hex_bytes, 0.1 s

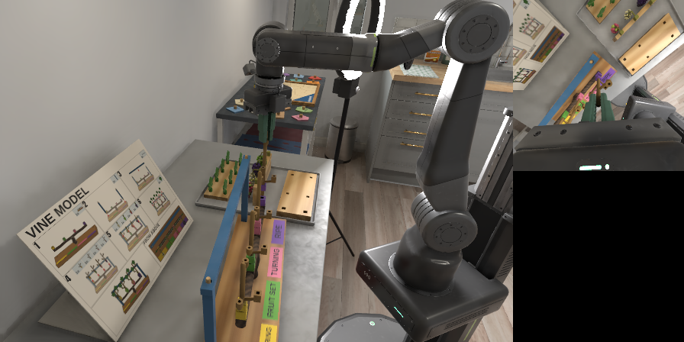R 39 355 773, 0 100 0, 79 0 62, 8. Base. Camera 692, 2 51 86, 100 -4 0

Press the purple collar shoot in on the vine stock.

800800800800800800FFF800800800
